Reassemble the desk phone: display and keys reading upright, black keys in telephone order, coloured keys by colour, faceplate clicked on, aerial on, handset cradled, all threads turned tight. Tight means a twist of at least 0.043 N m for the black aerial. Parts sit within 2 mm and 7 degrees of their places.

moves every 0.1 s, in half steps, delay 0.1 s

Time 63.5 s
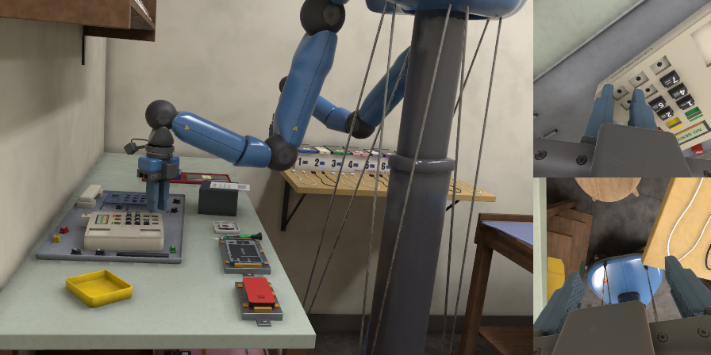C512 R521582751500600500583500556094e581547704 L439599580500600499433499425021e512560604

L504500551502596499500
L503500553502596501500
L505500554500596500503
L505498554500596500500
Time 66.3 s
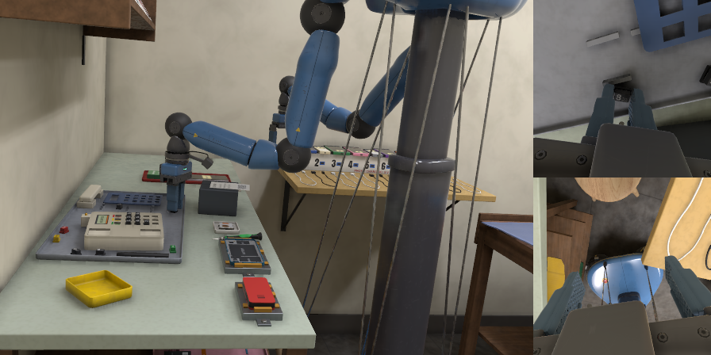C512 R521582751500600500583500556094e581547704 L443610624500600500533500594016e521562612

L500498500
L501484498
L500466494500498500496
L496450470500490500500
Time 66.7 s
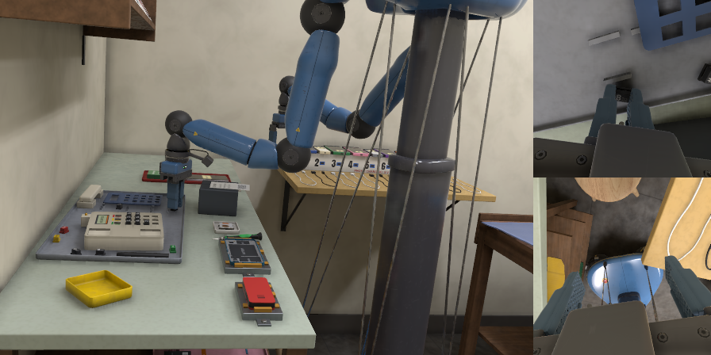C512 R521582751500600500583500556094e581547704 L443607623500600500533500594017e521562612

L491444439500482500500
L484462406500472500500
L480486382501464498500
L481498374500460500500
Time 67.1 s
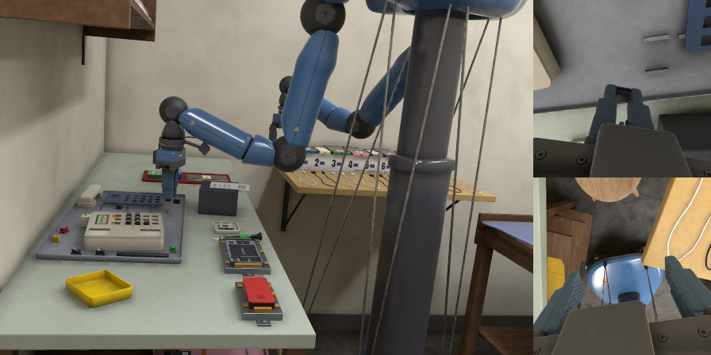C512 R521582751500600500583500556094e581547704 L440598607500600501516499599016e518562611

L480500375498460499500
L482500384498464499500
L485500396498468499500
L489502424498476499500
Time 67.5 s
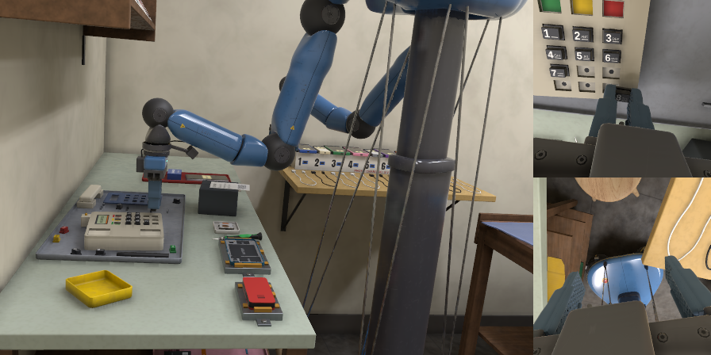C512 R521582751500600500583500556094e581547704 L436598583500600501490499599016e510560605

L493504454498486499500
L495502480498494501500
L499500496
hold
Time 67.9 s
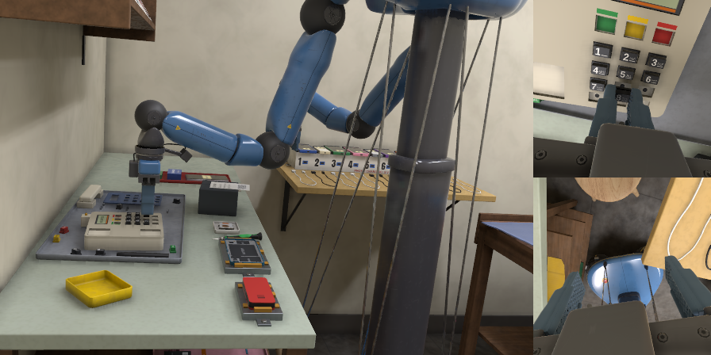C512 R521582751500600500583500556094e581547704 L434599572500600500478500598016e506559601

L500500500
hold
L500508500
L502514501
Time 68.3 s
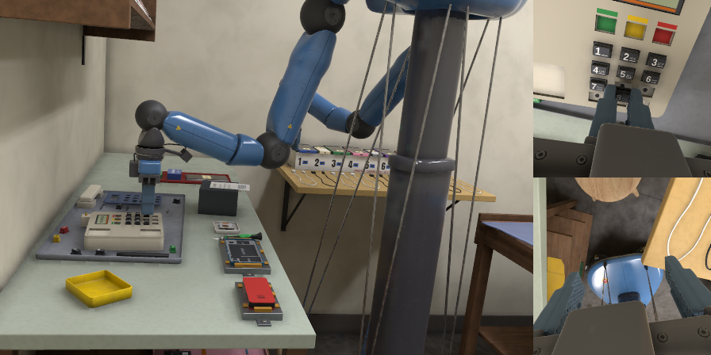C512 R521582751500600500583500556094e581547704 L434599572500600500478500598016e507559601

L502514501500502500500
L500510500
L500508500
L500508500
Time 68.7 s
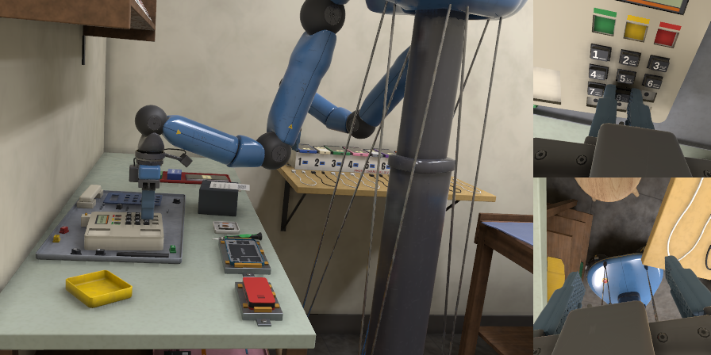C512 R521582751500600500583500556094e581547704 L434602572500600500479500598016e507559601

hold
hold
L500502500501500498510
L500502500501500498505
hold
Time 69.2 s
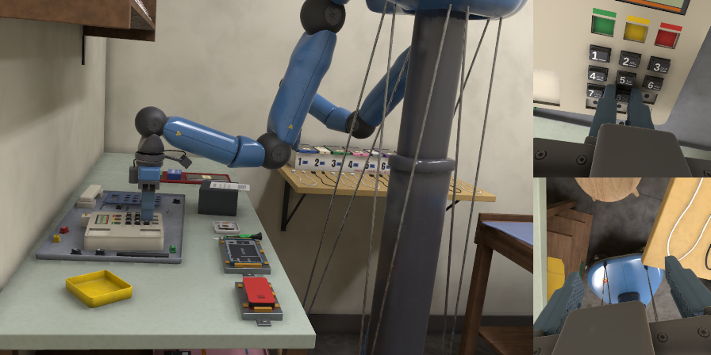C512 R521582751500600500583500556094e581547704 L434602572500600500479500598016e507559601

hold
hold
L500500500
L500496500
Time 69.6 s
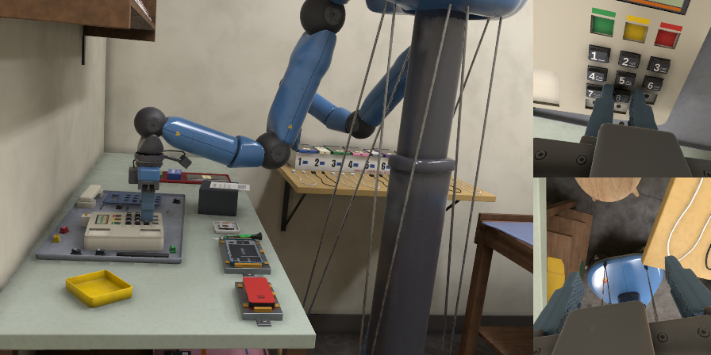C512 R521582751500600500583500556094e581547704 L434603572500600500479500598021e507559601

L500484500
L499472496499504502500
L494472479500522500500
L485478458500546500500
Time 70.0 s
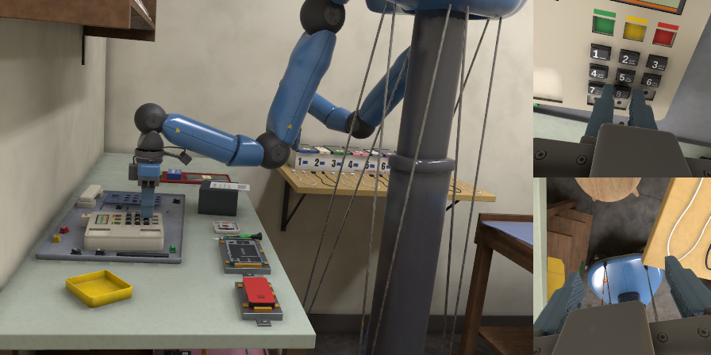C512 R521582751500600500583500556094e581547704 L434600571500600500480500598021e507559601

L477488437500570500500
L472498423500588500503
L470500416500596500500
L469498414500600500500
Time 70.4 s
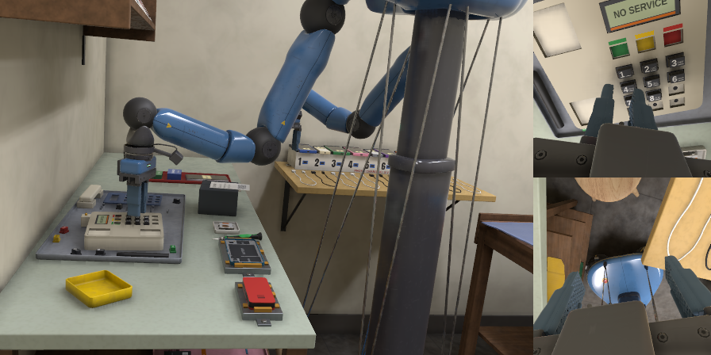C512 R521582751500600500583500556094e581547704 L430597559500600500530500595021e499555594

L469498414499600502500
L470498416498596501500
L473500421498592501500
L476504433499582502500
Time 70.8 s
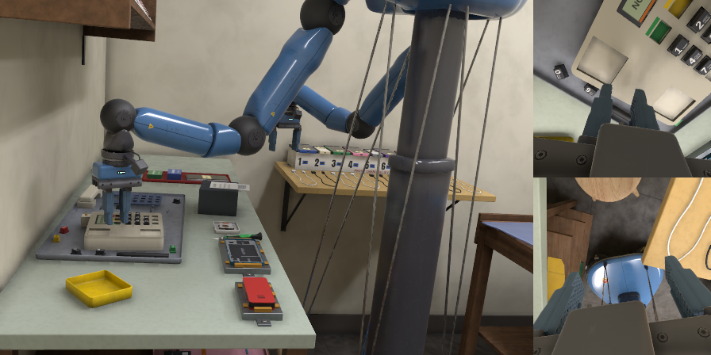C512 R521582751500600500583500556094e581547704 L422597540500600501587500549024e489547583

L484522456500550500500
L492540483498520499500
L499542498498506501500
L500532500
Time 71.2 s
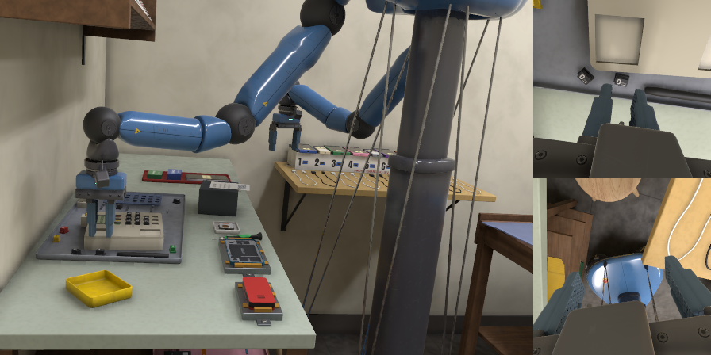C512 R521582751500600500583500556094e581547704 L419602529501600501600499510024e483541576

L502518501
hold
L500500500
hold
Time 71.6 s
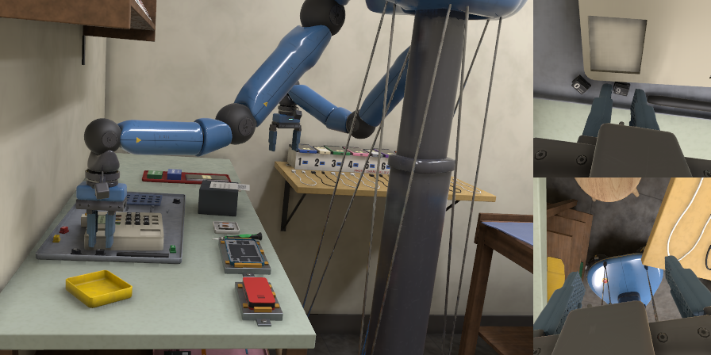C512 R521582751500600500583500556094e581547704 L419606530500600500600500509024e484541576

L500500500500502500500
L500506500500506500500
L498512499500510500500
L498514499
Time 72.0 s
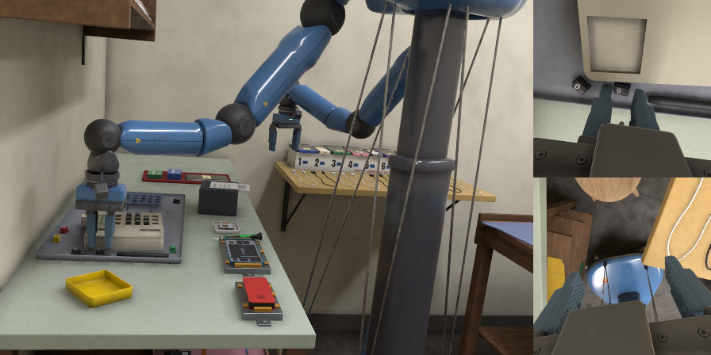C512 R521582751500600500583500556094e581547704 L419607530500600500600500508024e483541576

L500514500500502500489
L500510500
hold
hold
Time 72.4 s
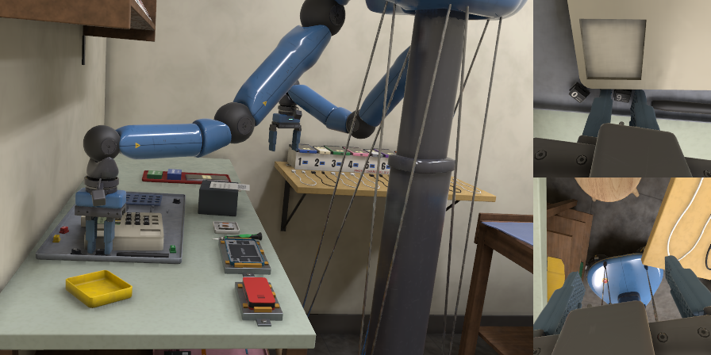C512 R521582751500600500583500556094e581547704 L419610530500600500600500504024e483540576

hold
hold
L500496500500500500496
L500484500
L502468501
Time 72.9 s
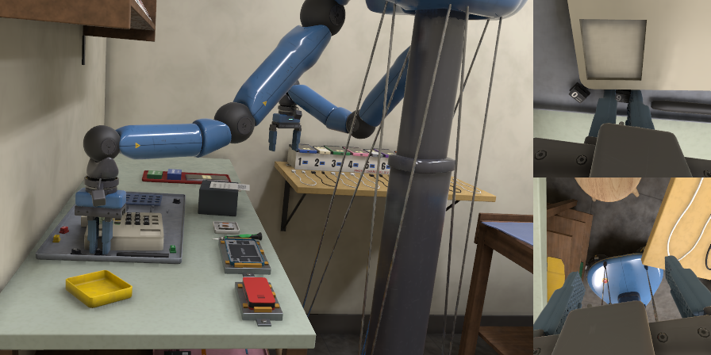C512 R521582751500600500583500556094e581547704 L418610530500600500600500504017e483540576

L503446505500496500500
L504434514500486500500
L512452539500460500500
L518478566502434499500
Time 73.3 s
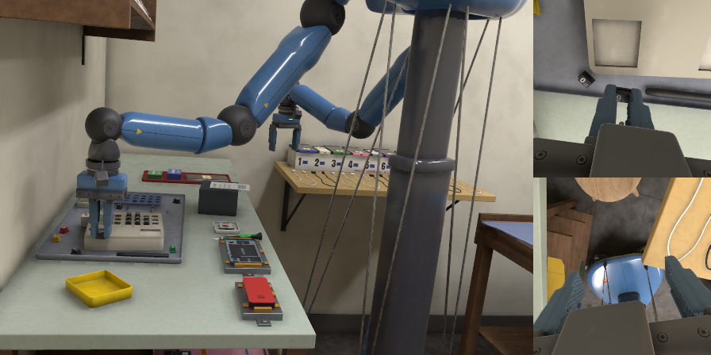C512 R521582751500600500583500556094e581547704 L419599531499600499600501509016e484542577

L524494584502418499500
L527500593501408498500
L528502596501404498500
L526502595502404501500
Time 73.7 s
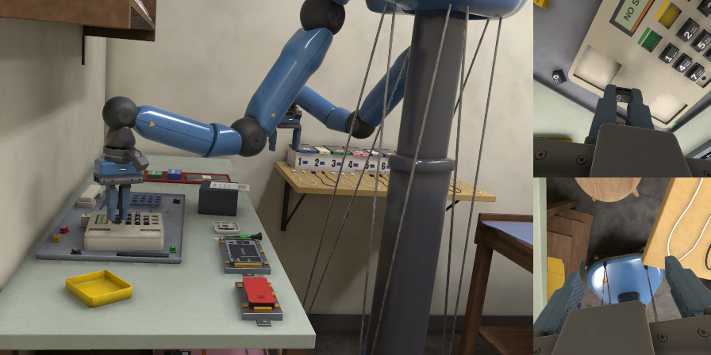C512 R521582751500600500583500556094e581547704 L424596548500600499577501563016e492551588

L526502595502404501500
L528502591502408499500
L523504578502420499500
L518506561500436500500
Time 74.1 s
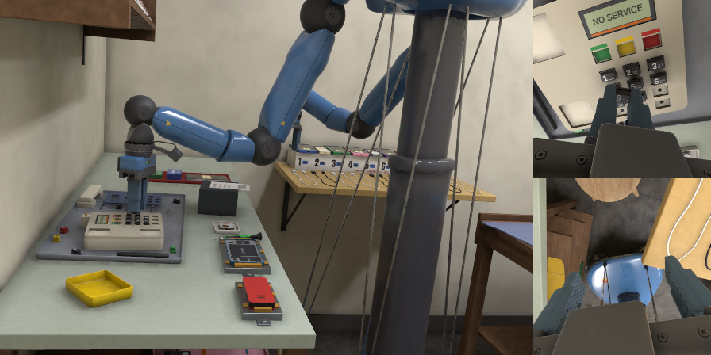C512 R521582751500600500583500556094e581547704 L430596569500600500516500599016e502557598

L512512543500456500500
L507516527502474499500
L503510511502488501500
hold
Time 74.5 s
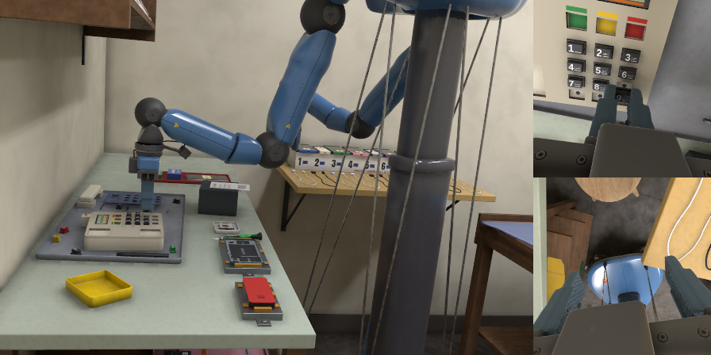C512 R521582751500600500583500556094e581547704 L433598579500600500480500598016e506559603

hold
hold
L500506500
L500514500
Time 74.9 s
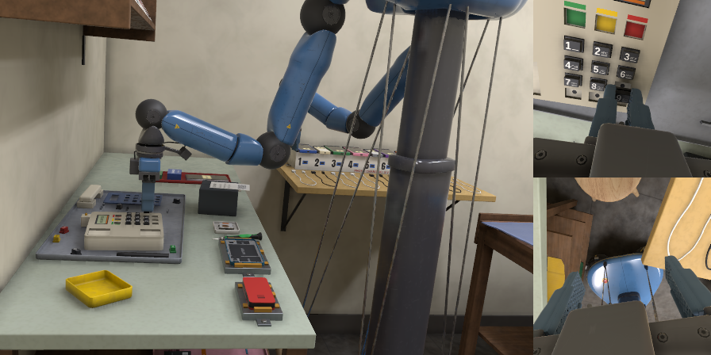C512 R521582751500600500583500556094e581547704 L433599579500600500478500598016e507559603

L500514500
L500510500
L502508501
L502508501
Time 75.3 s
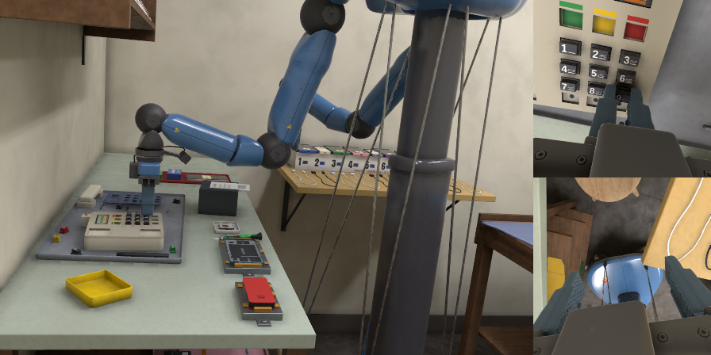C512 R521582751500600500583500556094e581547704 L433602579500600500478500598016e507559603

hold
hold
hold
L501500498501500498510
L501500498501500498505
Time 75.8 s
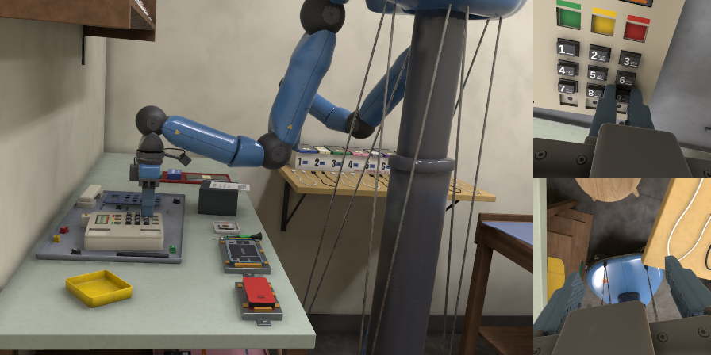C512 R521582751500600500583500556094e581547704 L433603579499600500479500598016e508559603

L500500500
hold
L501492498
L500480500
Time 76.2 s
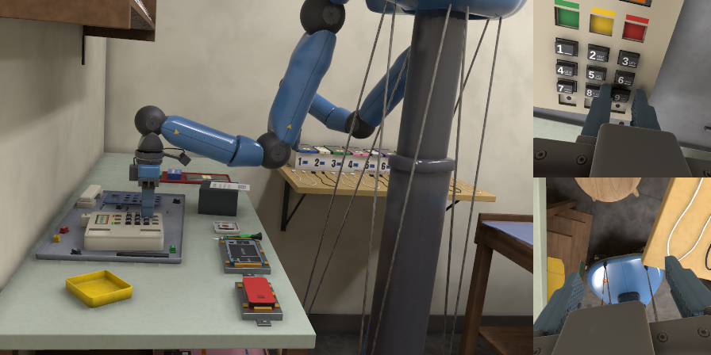C512 R521582751500600500583500556094e581547704 L433603579500600500479500598026e507559603

L489470516500502500500
L473464542500508500500
L456470566500512500500
L441486583500514500500
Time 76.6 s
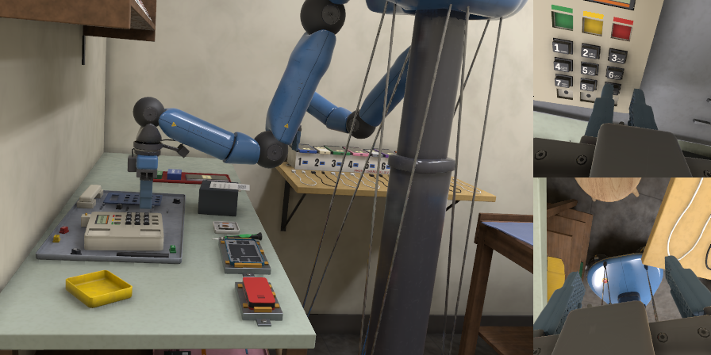C512 R521582751500600500583500556094e581547703 L430597583500600500481500598021e505558604

L435498594500516500503
L435500596500516500500
L438502592502516501500
L441506587502516501500
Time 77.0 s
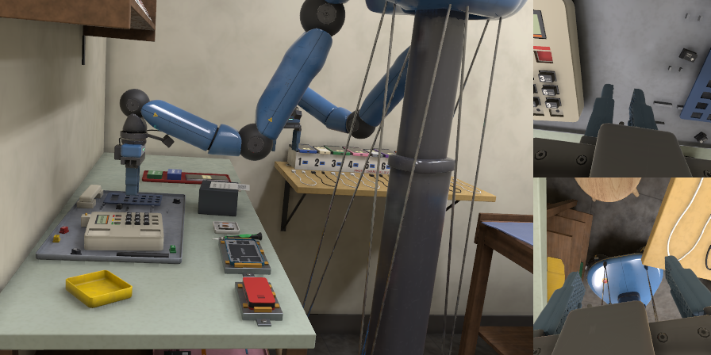C512 R521582751500600500583500556094e581547704 L418595601500600500491500600021e494555609

L450520573499514502500
L464542552501510502500
L478550531
L491540510
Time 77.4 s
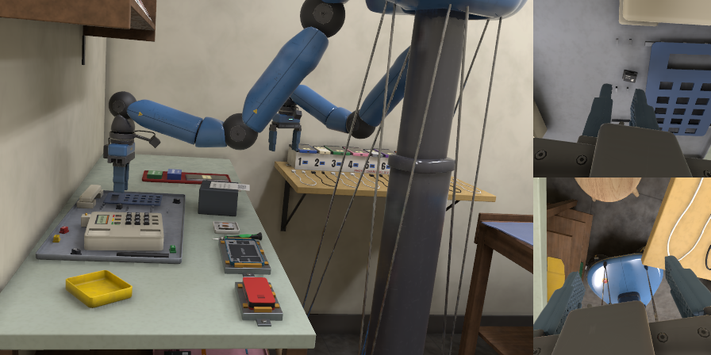C512 R521582751500600500583500556094e581547703 L406599619500600499502501600024e485550614

L498524499
hold
L502502499500502500500
L502500501
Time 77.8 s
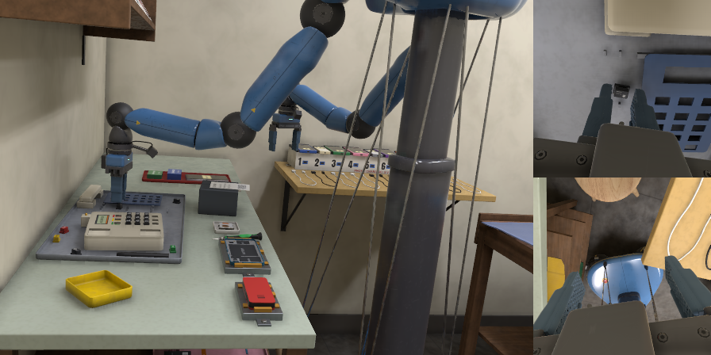C512 R521582751500600500583500556094e581547704 L404606621500600500503500600024e484549615

hold
hold
L500506500
L502512501500502500500
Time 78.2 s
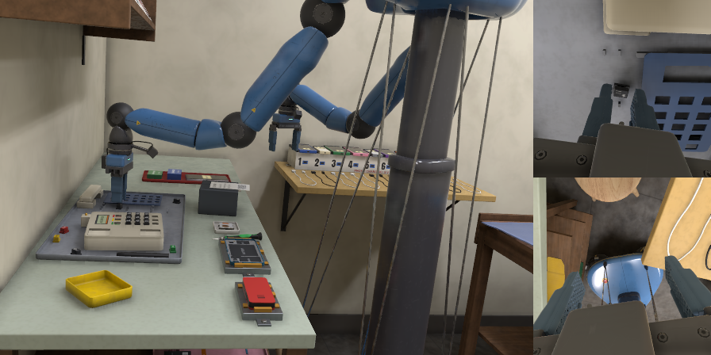C512 R521582751500600500583500556094e581547704 L404606621500600500504500600024e484549615

L502514501
L500514500
L500508500
hold
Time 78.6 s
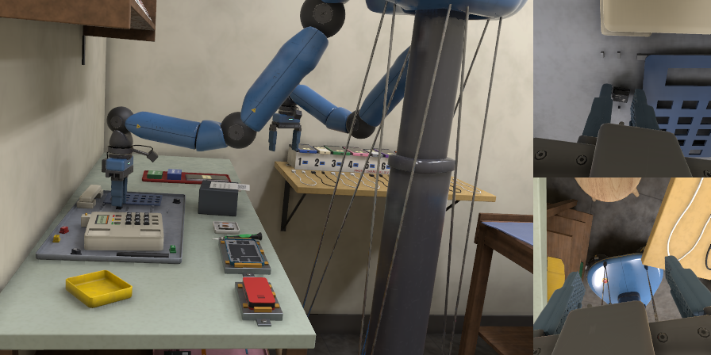C512 R521582751500600500583500556094e581547704 L404609621500600500505500600024e484549615

hold
L500500500500502500489
hold
hold
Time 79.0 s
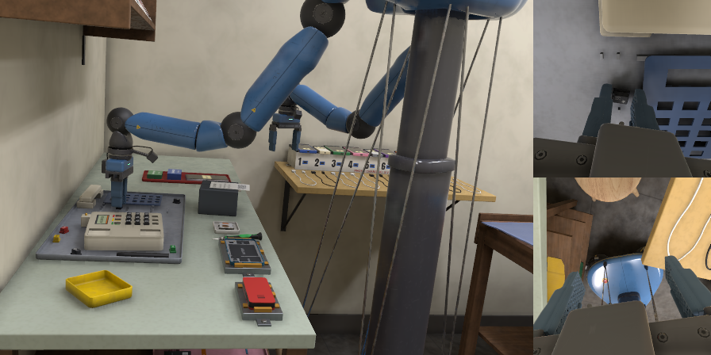C512 R521582751500600500583500556094e581547704 L404610621500600500506500600024e484549615

hold
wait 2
L501500498500498500496
hold
L500500500500500500500
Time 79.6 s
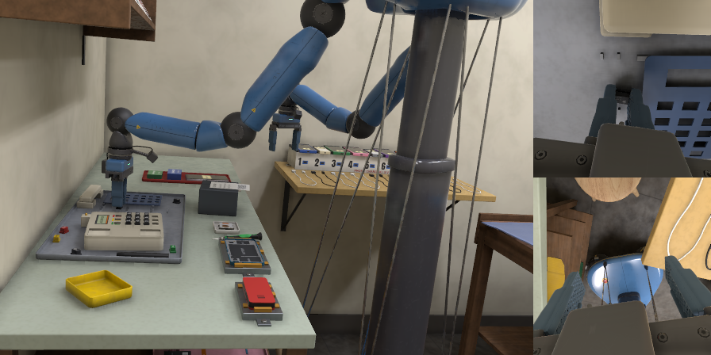C512 R521582751500600500583500556094e581547704 L404610621500600500506500600017e484549615

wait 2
L500482500
L502464499500498500500
L507450492500486500500
L513446483500470500500
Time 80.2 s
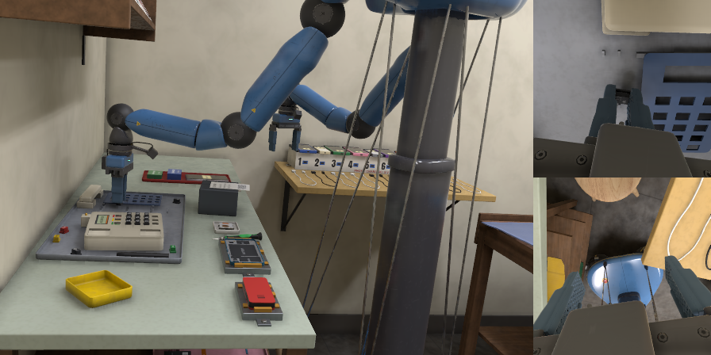C512 R521582751500600500583500556094e581547704 L404606621500600500505500600016e484549615

L518458474500456500500
L520474468500446500500
L524486461501434498500
L530494455501424498500
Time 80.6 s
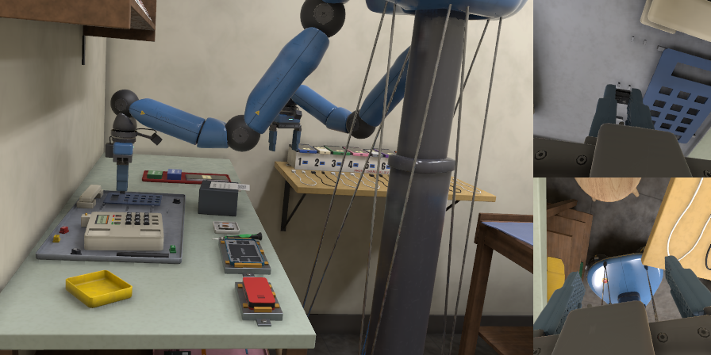C512 R521582751500600500583500556094e581547704 L407597617499600500479500598016e487551613

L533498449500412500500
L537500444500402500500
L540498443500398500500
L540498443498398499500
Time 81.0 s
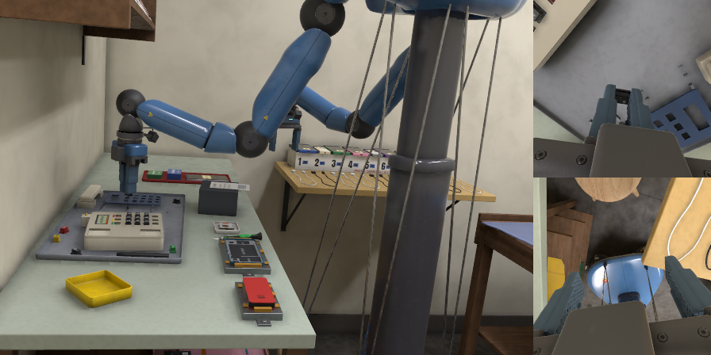C512 R521582751500600500583500556094e581547704 L414596607500600500425499566016e493554609

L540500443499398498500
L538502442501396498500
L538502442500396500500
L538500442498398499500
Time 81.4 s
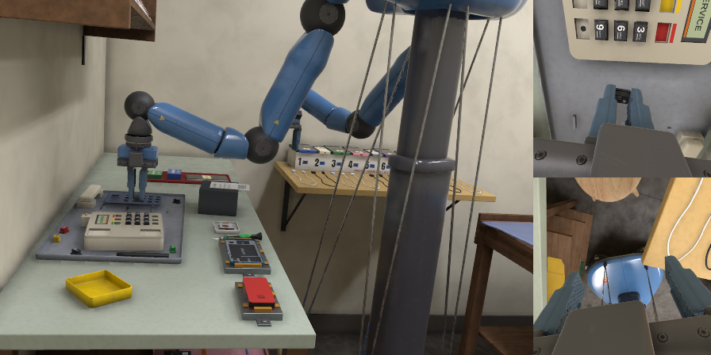C512 R521582751500600500583500556094e581547704 L424596592500600500402500483013e500557605

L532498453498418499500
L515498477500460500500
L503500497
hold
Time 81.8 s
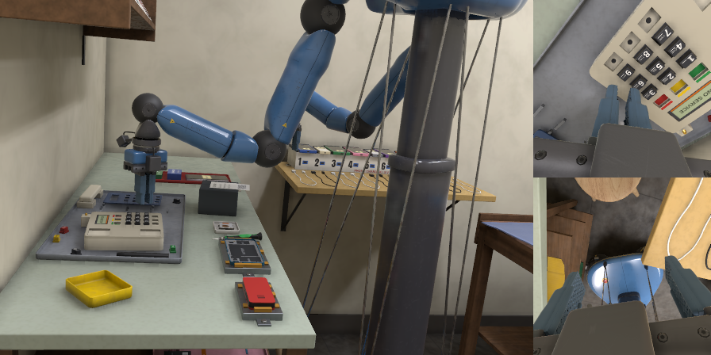C512 R521582751500600500583500556094e581547704 L430596582500600500427500432013e504558603

L500500500500500500504
L496504507500510500500
L488510519500528500512
L475522536500550500500
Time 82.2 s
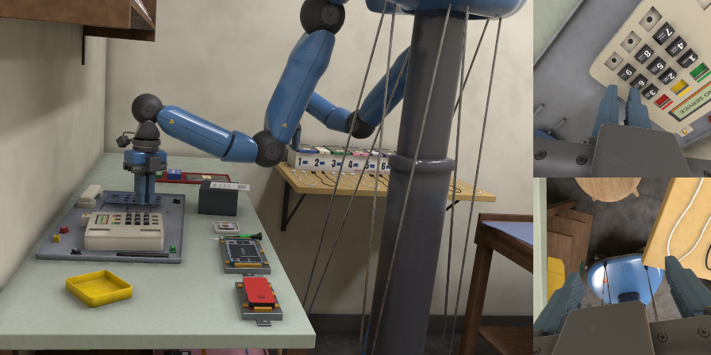C512 R521582751500600500583500556094e581547704 L430596583500600500425500434013e504558603

L466534553500568500500
L473540544500556500500
L488538521499526502500
L496524505499508502500
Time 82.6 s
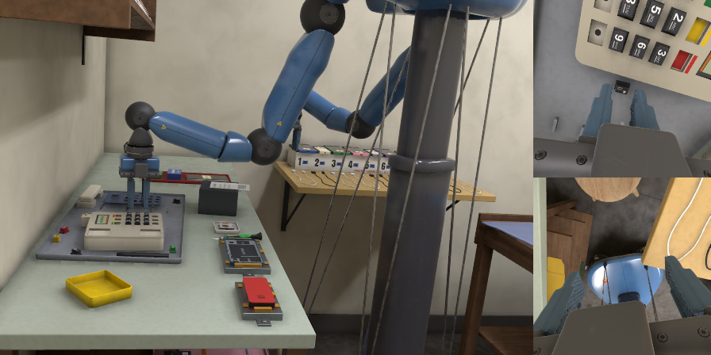C512 R521582751500600500583500556094e581547703 L424603592501600500405501470025e501557606

hold
hold
hold
L502508499
